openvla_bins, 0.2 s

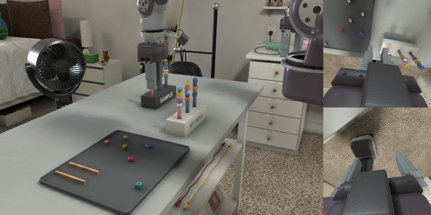R 463 -199 1104, 1 94 35, 72 -25 65, 94. L -20 -70 905, 2 94 35, 48 -32 82, 25. Base. Camera 1206, -1 -94 -35

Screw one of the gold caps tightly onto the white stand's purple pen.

128 128 128 128 128 128 255 109 157 118 128 128 128 67 128 128 128
